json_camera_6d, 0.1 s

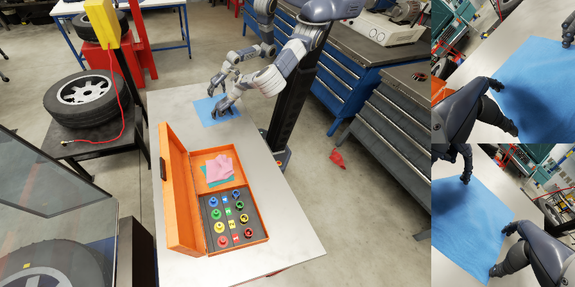R 14 -337 1304, 0 64 77, -90 35 -28, 84, tips 15 -2 125, 24 97 126, 6 98 126, -10 41 66, -21 39 59. L 46 -169 1157, 11 62 78, 98 -19 1, 91, tips 15 6 125, 24 -100 126, 6 -100 126, -10 -41 66, -22 -39 59. Base. Camera 817, -1 -63 -77
{"right": {"position": [0.014, -0.337, 1.304], "rotation": [0.445, 0.689, -0.571, -0.895, 0.346, -0.280], "gripper": 0.084, "thumb": [0.015, -0.002, 0.125], "index": [0.024, 0.097, 0.126], "middle": [0.006, 0.098, 0.126], "ring": [-0.010, 0.041, 0.066], "little": [-0.021, 0.039, 0.059]}, "left": {"position": [0.046, -0.169, 1.157], "rotation": [-0.157, -0.760, 0.631, 0.981, -0.194, 0.011], "gripper": 0.091, "thumb": [0.015, 0.006, 0.125], "index": [0.024, -0.100, 0.126], "middle": [0.006, -0.100, 0.126], "ring": [-0.010, -0.041, 0.066], "little": [-0.022, -0.039, 0.059]}, "base": [0.000, 0.000, 0.000]}

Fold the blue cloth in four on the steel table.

{"right": {"position": [0.004, -0.335, 1.291], "rotation": [0.439, 0.691, -0.575, -0.899, 0.339, -0.279], "gripper": 0.067, "thumb": [0.016, 0.007, 0.126], "index": [0.023, 0.092, 0.126], "middle": [0.006, 0.093, 0.126], "ring": [-0.010, 0.041, 0.064], "little": [-0.021, 0.039, 0.058]}, "left": {"position": [0.043, -0.170, 1.153], "rotation": [-0.219, -0.750, 0.624, 0.975, -0.198, 0.103], "gripper": 0.086, "thumb": [0.015, 0.004, 0.124], "index": [0.024, -0.096, 0.126], "middle": [0.006, -0.096, 0.126], "ring": [-0.010, -0.041, 0.066], "little": [-0.021, -0.039, 0.060]}, "base": [0.000, 0.000, 0.000]}
